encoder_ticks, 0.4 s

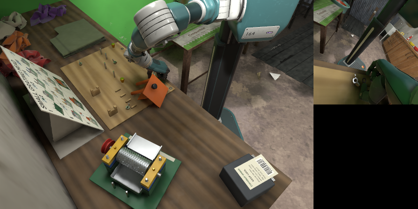R joints 110 41 122 123 56 57 -55, 55 -382 814, -1 1 -100, -21 98 1, 14, tips 17 27 107, 18 67 108, 6 44 74, -10 40 66, -22 39 59. Torso joints 668. Base. Camera 838 -439 1556, -64 4 -77, 8 100 -2
3303,2509,3438,3442,2686,2693,1424,14,17,27,107,18,67,108,6,44,74,-10,40,66,-22,39,59,668,0,0,2048

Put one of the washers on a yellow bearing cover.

3294,2520,3455,3434,2691,2682,1426,14,17,27,107,18,68,108,6,44,74,-10,40,66,-21,39,59,668,0,0,2048
